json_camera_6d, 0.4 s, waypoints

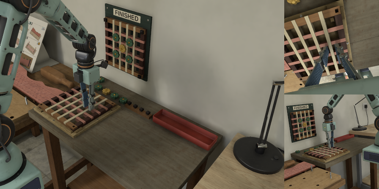R -229 40 1136, -5 84 54, 78 38 -51, 24. Base. Camera 725, 5 -84 -55
{"arm": {"position": [-0.229, 0.040, 1.136], "rotation": [0.628, -0.393, 0.672, 0.777, 0.376, -0.506], "gripper": 0.024}, "base": [0.000, 0.000, 0.000]}

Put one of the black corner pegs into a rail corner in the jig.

{"arm": {"position": [-0.154, 0.012, 1.154], "rotation": [0.628, -0.392, 0.672, 0.776, 0.376, -0.506], "gripper": 0.025}, "base": [0.000, 0.000, 0.000]}
